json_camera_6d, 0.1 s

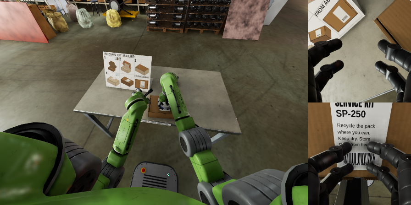R 79 27 741, 1 56 83, 100 3 -3, 20, tips 18 -18 146, 18 18 146, -18 18 147, -18 -18 146. L -79 -37 684, -1 -20 98, 64 75 16, 50, tips 19 33 147, 18 -33 147, -18 -33 147, -18 33 147. Base. Camera 711, 0 -59 -81
{"right": {"position": [0.079, 0.027, 0.741], "rotation": [0.042, -0.826, 0.562, 0.999, 0.030, -0.030], "gripper": 0.020, "thumb": [0.018, -0.018, 0.146], "index": [0.018, 0.018, 0.146], "middle": [-0.018, 0.018, 0.147], "ring": [-0.018, -0.018, 0.146]}, "left": {"position": [-0.079, -0.037, 0.684], "rotation": [0.766, -0.631, -0.123, 0.643, 0.748, 0.164], "gripper": 0.050, "thumb": [0.019, 0.033, 0.147], "index": [0.018, -0.033, 0.147], "middle": [-0.018, -0.033, 0.147], "ring": [-0.018, 0.033, 0.147]}, "base": [0.000, 0.000, 0.000]}

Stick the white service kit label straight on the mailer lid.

{"right": {"position": [0.079, 0.029, 0.743], "rotation": [0.042, -0.824, 0.565, 0.999, 0.030, -0.030], "gripper": 0.021, "thumb": [0.018, -0.018, 0.146], "index": [0.018, 0.018, 0.147], "middle": [-0.018, 0.019, 0.147], "ring": [-0.018, -0.018, 0.146]}, "left": {"position": [-0.094, -0.048, 0.687], "rotation": [0.688, -0.719, -0.095, 0.725, 0.677, 0.130], "gripper": 0.050, "thumb": [0.019, 0.033, 0.147], "index": [0.018, -0.033, 0.146], "middle": [-0.018, -0.033, 0.147], "ring": [-0.018, 0.033, 0.147]}, "base": [0.000, 0.000, 0.000]}
